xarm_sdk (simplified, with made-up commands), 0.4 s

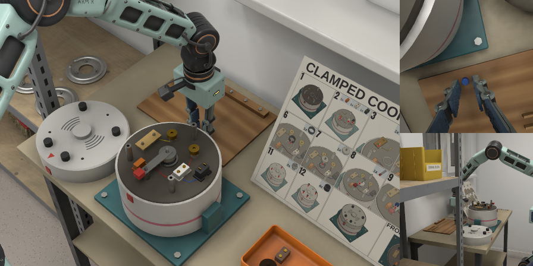R 607 78 751, 0 0 -100, -11 99 0, 26. Base. Camera 43 -602 1754, 42 51 -75, 76 -65 -2
arm.set_servo_cartesian([607.3, 77.6, 751.1, -179.7, 0.2, -173.5])
arm.set_gripper_position(160)
base.move(0.0, 0.0, 0.0)

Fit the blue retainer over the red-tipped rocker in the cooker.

arm.set_servo_cartesian([607.2, 77.4, 751.2, -179.7, 0.2, -173.5])
arm.set_gripper_position(0)
base.move(0.0, -0.1, 0.0)
